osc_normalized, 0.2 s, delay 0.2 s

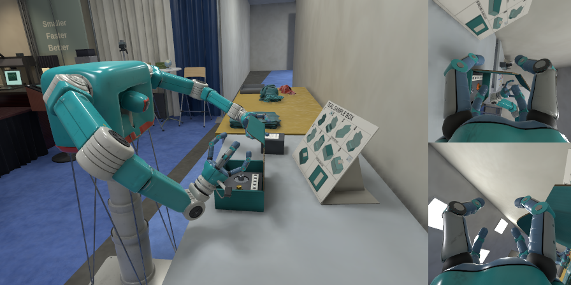R 531 -288 1050, 61 29 74, -1 93 -36, 69, tips 0 -41 123, 41 0 123, 0 41 123, -42 0 123. L 613 104 978, 55 -82 -15, 65 31 70, 70, tips 0 42 123, 41 0 123, 0 -41 123, -41 0 124. Base. Camera 583 -1006 1319, -15 93 -34, 99 14 -5

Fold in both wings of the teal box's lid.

[0.078, -0.137, -0.051, -0.230, 0.013, 0.231, -0.10, 0.000, 0.000, 0.000, 0.000, 0.000, 0.000, 0.000, 0.000, 0.000, 0.000, 0.000, 0.000, 0.000, 0.000, 0.000, 0.000, 0.000, 0.000, -0.12, 0.000, 0.000, 0.000, 0.000, 0.000, 0.000, 0.000, 0.000, 0.000, 0.000, 0.000, 0.000, 0.000, 0.000, 0.000]
